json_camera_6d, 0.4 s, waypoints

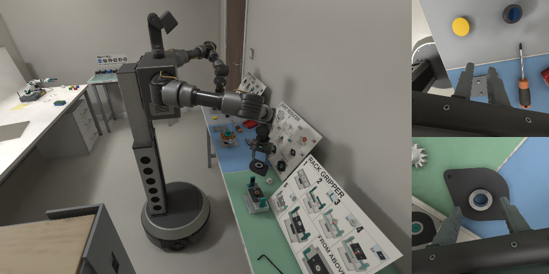R 301 130 1175, 3 84 55, -88 -24 41, 60. L 108 -218 1603, 4 84 55, 96 11 -24, 22. Base. Camera 818, -4 -84 -55
{"right": {"position": [0.301, 0.130, 1.175], "rotation": [-0.472, 0.497, -0.728, -0.881, -0.235, 0.410], "gripper": 0.060}, "left": {"position": [0.108, -0.218, 1.603], "rotation": [0.261, -0.539, 0.801, 0.964, 0.111, -0.240], "gripper": 0.022}, "base": [0.000, 0.000, 0.000]}

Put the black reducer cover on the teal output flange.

{"right": {"position": [0.302, 0.157, 1.194], "rotation": [-0.472, 0.499, -0.727, -0.881, -0.233, 0.412], "gripper": 0.060}, "left": {"position": [0.109, -0.218, 1.604], "rotation": [0.261, -0.539, 0.801, 0.965, 0.111, -0.239], "gripper": 0.022}, "base": [0.000, 0.000, 0.000]}
